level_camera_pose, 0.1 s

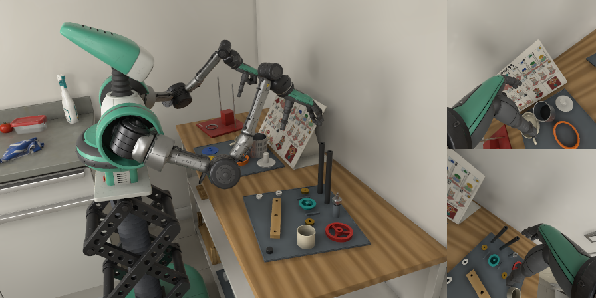R 211 482 1117, 0 100 0, 96 0 28, 96, tips 15 -12 123, 21 106 124, 4 106 125, -13 107 122, -28 104 102. L 84 492 1515, 0 100 0, -96 0 -28, 96, tips 15 12 123, 24 -105 124, 6 -106 125, -10 -39 69, -21 -39 63. Base. Camera 816, -4 44 90, 100 8 0
R553621529500600500596500528096t500500500i500500500m500500500r500500500l500500500 L521623629500600500404500472096t500500500i500500500m500500500r500500500l500500500 B500500500

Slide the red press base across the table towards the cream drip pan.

L520623632500600500404500472090t500491501i500508501m500509500r500499496l500500497
